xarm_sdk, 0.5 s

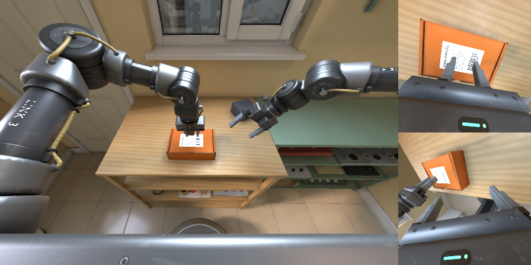R 493 -183 178, 0 57 -82, -1 -82 -57, 110. L 519 30 122, 24 -2 -97, -1 -100 2, 39. Base. Head 0 50. Camera 128 -3 598, 64 0 -77, 0 -100 0
right.set_servo_cartesian([493.4, -183.1, 177.8, -145.2, 0.1, -0.4])
right.set_gripper_position(848)
left.set_servo_cartesian([519.1, 30.1, 122.2, 178.9, -14.0, -0.3])
left.set_gripper_position(300)
base.move(0.0, 0.0, 0.0)
head.move(0.0, 50.0)

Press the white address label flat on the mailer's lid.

right.set_servo_cartesian([492.2, -181.3, 178.8, -145.3, 0.1, -0.5])
right.set_gripper_position(847)
left.set_servo_cartesian([499.4, 182.2, 164.4, 164.7, -13.4, 3.0])
left.set_gripper_position(850)
base.move(-0.1, 0.0, 0.0)
head.move(0.1, 50.0)
